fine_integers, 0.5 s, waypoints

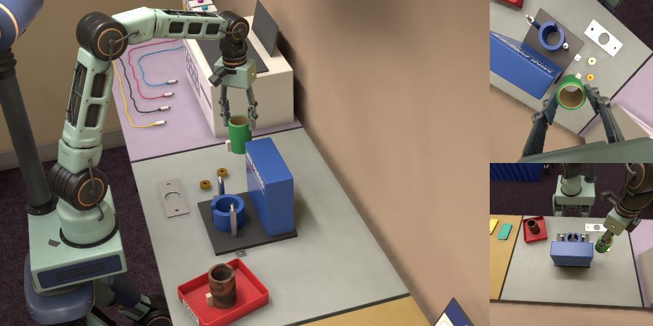R 478 174 234, 1 -1 -100, -77 63 -1, 62. Base. Camera 110 -1371 1279, 19 78 -60, 96 -27 -5
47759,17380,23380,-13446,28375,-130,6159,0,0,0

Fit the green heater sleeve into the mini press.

41052,8654,23430,-12506,28895,-44,5225,21,-7,0
